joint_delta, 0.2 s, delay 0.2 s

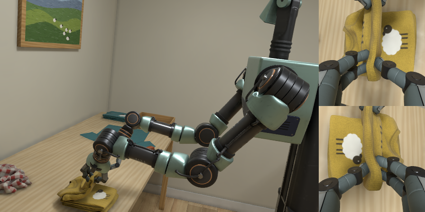R joints 28 -10 70 18 -76 -4, 640 -53 129, 34 46 -82, 93 0 38, 5, tips 0 -11 144, 12 12 146, -12 12 146. L joints 27 -9 71 20 -76 -4, 641 57 130, 34 -47 -82, -92 0 -38, 4, tips 0 10 143, 12 -10 146, -12 -11 146. Torso joints 824. Base. Camera 263 1057 646, 15 -97 -19, -98 -18 12

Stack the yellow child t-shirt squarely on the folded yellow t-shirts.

R492500508500498503495t500508497i500492497m500492497 L494501504504496496496t500493497i500508497m500507497 B500500500
